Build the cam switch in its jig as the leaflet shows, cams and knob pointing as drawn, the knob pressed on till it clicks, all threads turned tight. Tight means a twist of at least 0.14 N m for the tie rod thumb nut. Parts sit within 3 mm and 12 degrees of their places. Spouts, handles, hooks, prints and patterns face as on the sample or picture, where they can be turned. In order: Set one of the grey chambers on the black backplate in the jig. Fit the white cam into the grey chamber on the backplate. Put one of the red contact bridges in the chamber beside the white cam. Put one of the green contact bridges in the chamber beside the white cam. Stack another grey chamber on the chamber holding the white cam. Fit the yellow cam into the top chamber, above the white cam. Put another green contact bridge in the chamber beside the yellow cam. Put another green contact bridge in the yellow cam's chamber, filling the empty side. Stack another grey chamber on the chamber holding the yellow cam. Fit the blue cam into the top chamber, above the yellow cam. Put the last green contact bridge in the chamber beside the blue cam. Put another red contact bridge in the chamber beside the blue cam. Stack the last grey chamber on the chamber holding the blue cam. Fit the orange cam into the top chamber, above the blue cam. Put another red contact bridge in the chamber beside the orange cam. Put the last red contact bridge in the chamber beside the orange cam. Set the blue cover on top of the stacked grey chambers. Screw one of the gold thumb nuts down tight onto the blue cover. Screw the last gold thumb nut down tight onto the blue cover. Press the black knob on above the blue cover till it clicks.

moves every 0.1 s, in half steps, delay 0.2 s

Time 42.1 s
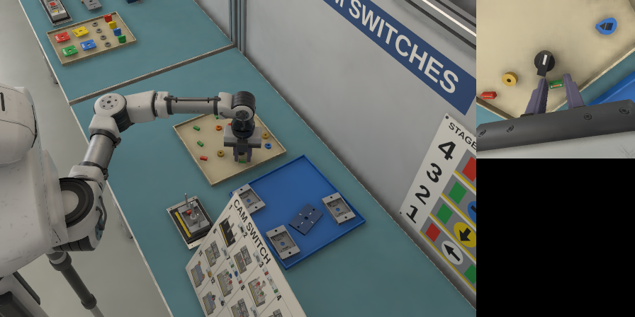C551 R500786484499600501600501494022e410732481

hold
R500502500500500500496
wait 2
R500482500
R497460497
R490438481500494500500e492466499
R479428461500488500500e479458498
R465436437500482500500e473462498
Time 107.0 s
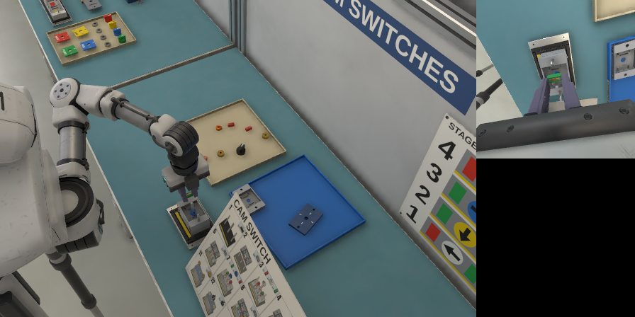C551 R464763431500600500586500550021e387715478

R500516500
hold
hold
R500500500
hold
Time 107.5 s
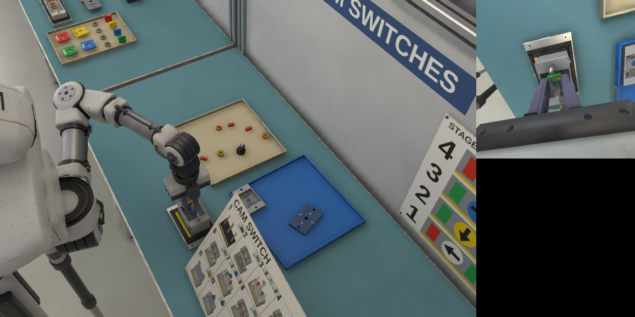C551 R464770431499600500586500550021e388719478

R500506500
R499510502
R499512502
R499510504
R499512502
R500514500
R500510500
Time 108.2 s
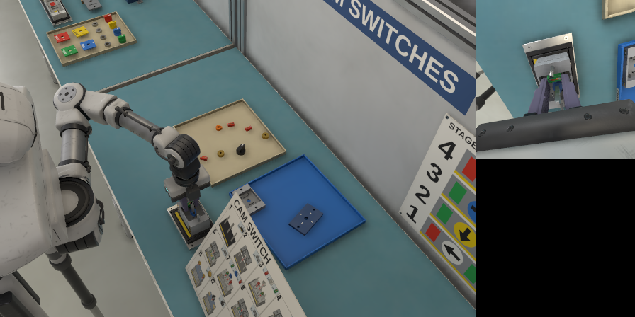C551 R464773431499600500586501550021e387720479

hold
hold
R500500500500500500510
R500500500500500500504
R500498500
R500484500
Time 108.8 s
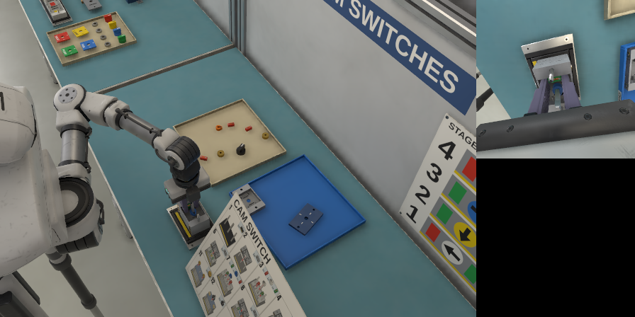C551 R464774431499600500586501550021e387721479

R500464500
R500442500e498468495
R500430504500502500500e497462492
R502434527500510500500
R505450553500520500504e483496495
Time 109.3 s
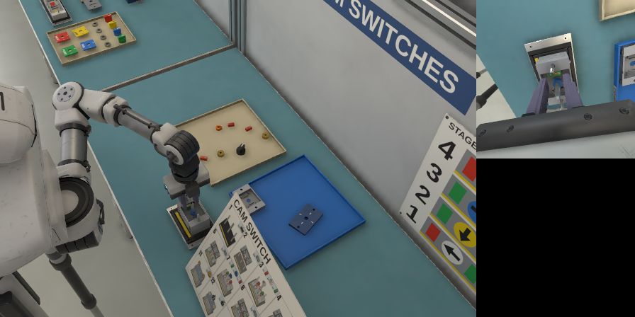C551 R464767431500600500586500550025e387718478

R507476574500530500500e473492492
R510498584500534500500e473494492
R510514588502534501500e481516499
R509524585500534500500e481514499
R509536585500536500500e480504496
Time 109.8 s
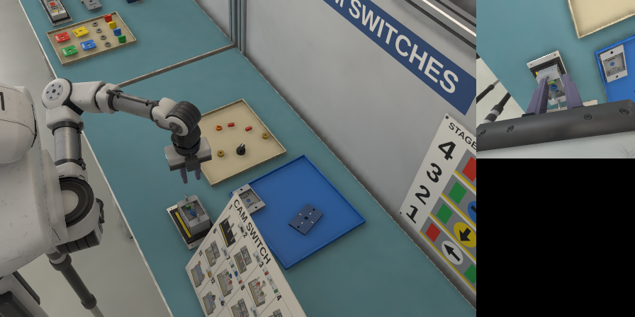C551 R465757443499600500594501535025e382714476

R509546587503536499500e487516499
R511552586503534499500e496534505
R511554586501534498500e500542506
R509552581500534500500e506540507
R509550576502532501500e504534506
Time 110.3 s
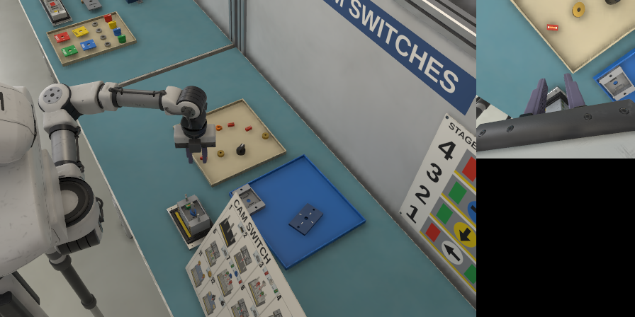C551 R468767469499600500600501501029e379720476

R508542561503524499500e505526504
R507530543501518498500e507516503
R502516522
hold
R500500500502500501500
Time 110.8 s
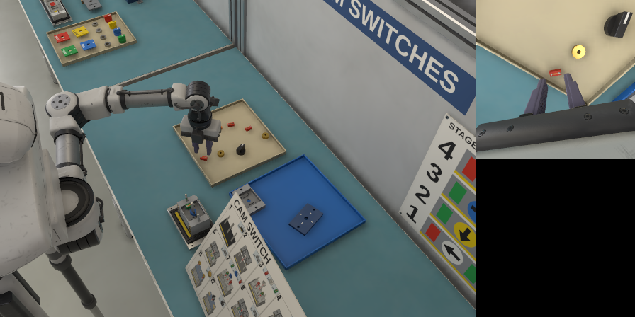C551 R469778486499600500597501477029e380727478

hold
R503502499
R500516500
R500530500
R501532498
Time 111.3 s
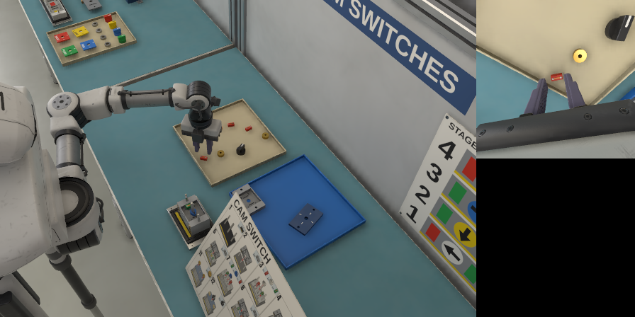C551 R469779487499600501597501475029e380728478

R501526498
R500514500
hold
hold
R500500500500500500489
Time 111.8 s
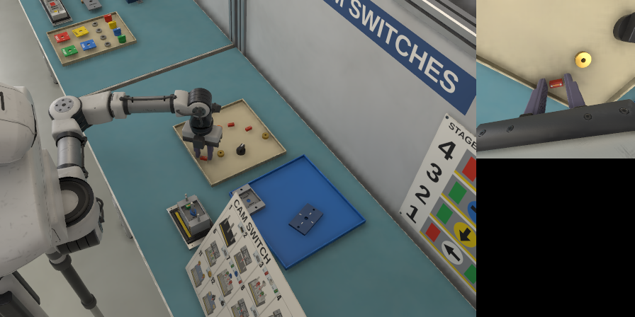C551 R469786487499600501597501475029e380731478

hold
R500502500
hold
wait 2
R500482500500500500496
R500460496
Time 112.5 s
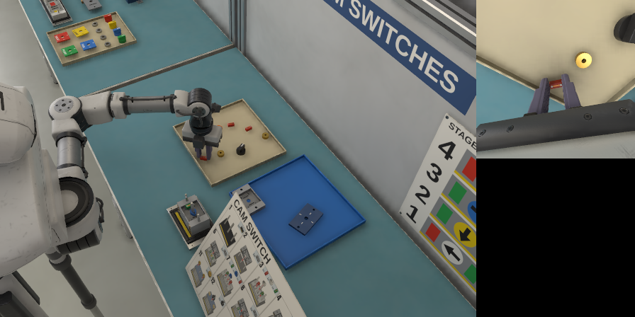C551 R469786487499600501597501475021e380731478

R499438480500494500500e501464498
R498430461500486500500e497460497
R497436437500476500500e500460496
R496450417498470499500e498464495
R496456406498468499500e502462494
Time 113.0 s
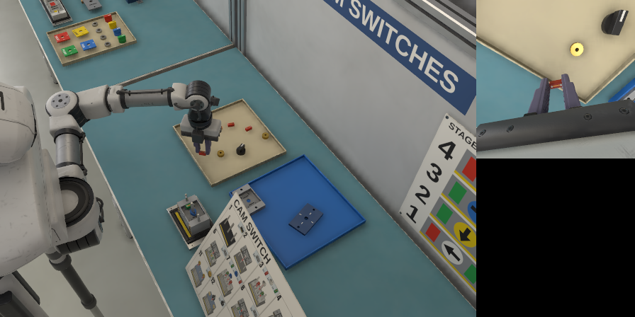C551 R469774483499600501598501480021e380725478

R497458404498466499500
R498460402499466502500
R495462403499464502500e517460496
R495464403497464501500e520454493
R496470402498466499500e521452491
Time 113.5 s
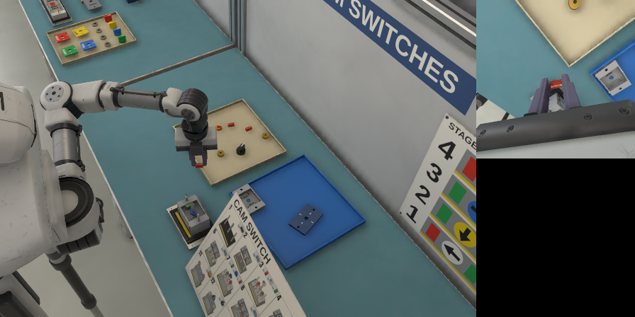C551 R469763462500600501600500506021e381716476

R498482402498466499500e527454491
R497498404498466499500e531460493
R496518417497470501500e534470496
R498536435497476501500e538504508
R499550463498486499500e532540517
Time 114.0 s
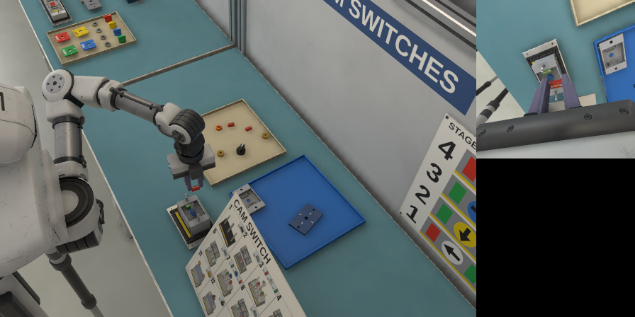C551 R468756434500600501592500540021e387704474

R501556487e519548516
R500546500500500500500e507530509
R500532500
R500516500
R500506500
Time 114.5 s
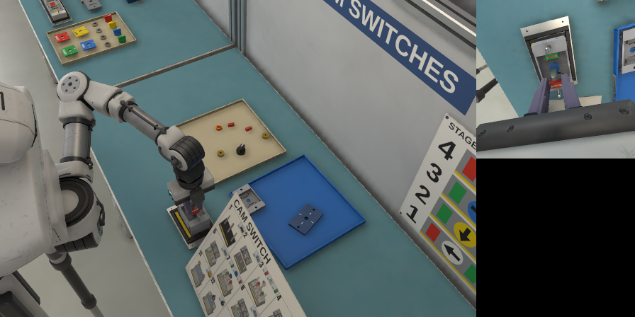C551 R467768425499600500587501550021e394709477

hold
hold
R500504500
R503510499
R503512497
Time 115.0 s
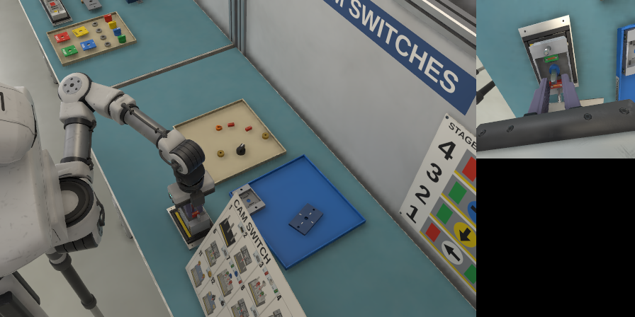C551 R467770425499600500587501550021e394710477

R503510497
R501512498
R500514500
R500510500
hold
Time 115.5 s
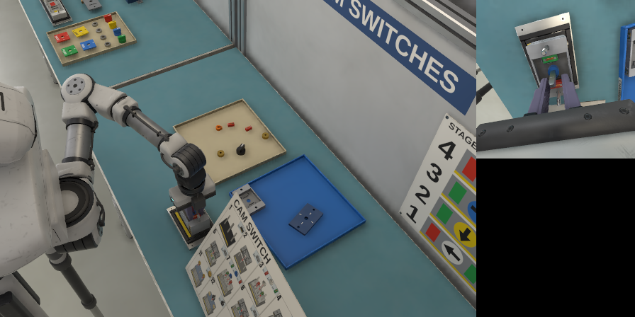C551 R468773425499600500587501550021e395711478

hold
R500500500500500500510
R500500500500500500504
R500492500
R500476500
R500454500e494476493
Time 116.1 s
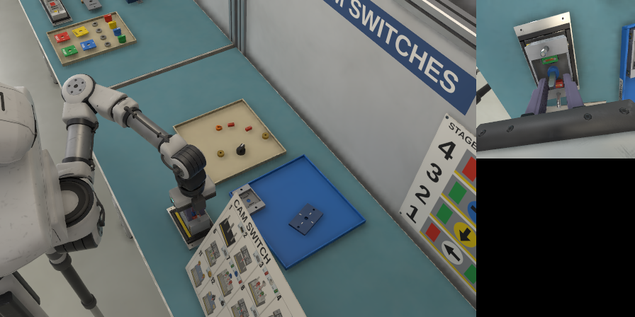C551 R468774425499600500587501550027e395712478

R500434500501500498500e491466490
R506430517501490498500e485468488
R514440546500472500500
R523460573500454500500
R529484591500442500500
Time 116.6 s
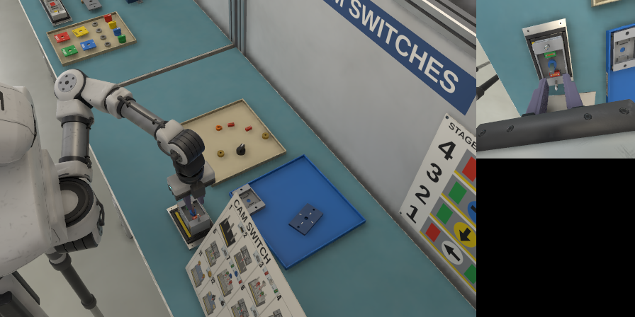C551 R469760427500600501584499554025e393706476

R539502576500434500503
R556508539500430500500e541500505
R571516496502430501500e574498508
R578532466502432501500e595510510
R579548462500430500500e598522507
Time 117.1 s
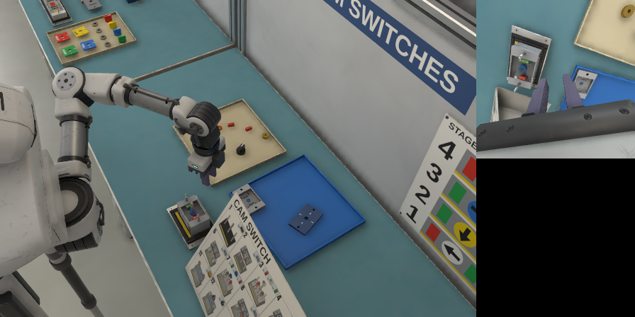C551 R477757443500600500548500588025e393704475

R579562473501426498500
R581568487501422498500
R579564497501422498500
R568554503500430500500
R550540509501444498500e544506492
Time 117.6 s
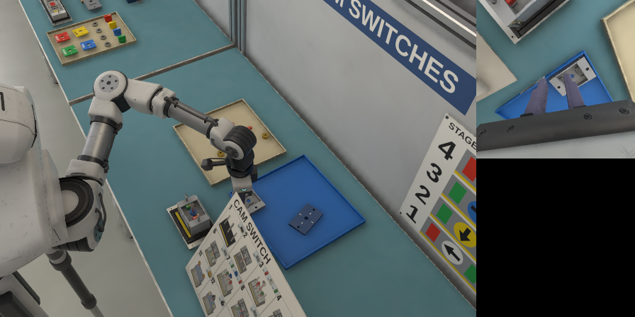C551 R498770437500600501483499599028e417707476

R531522510501464498500
R513508505501484498500
hold
hold
hold
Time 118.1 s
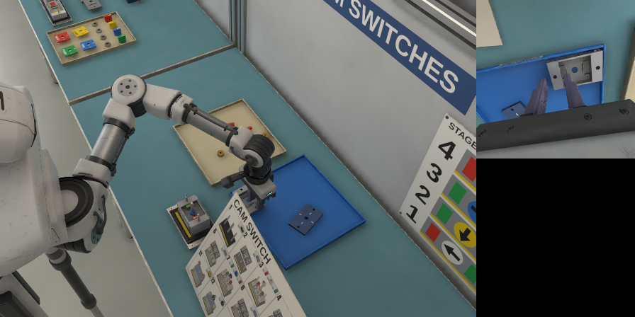C551 R510779438500600502444499583028e428709474

hold
R500512500
R500524500
R500530500
R500524500
R500514500
hold
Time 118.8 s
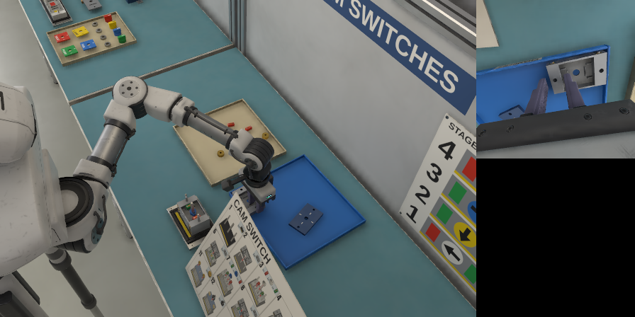C551 R510783438501600502444499583028e428711475

hold
R500500500498500499486
hold
hold
R500500500
